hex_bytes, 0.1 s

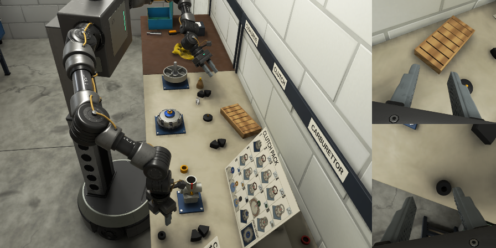R -61 1010 649, 3 100 0, 69 -2 -72, 53. L 169 896 1465, 63 64 -44, -57 0 -82, 40. Base. Camera 1105, 2 65 76, 100 -3 0

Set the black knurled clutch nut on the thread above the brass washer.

7D78228418077F37FB85A800800800800800800A1E800800800
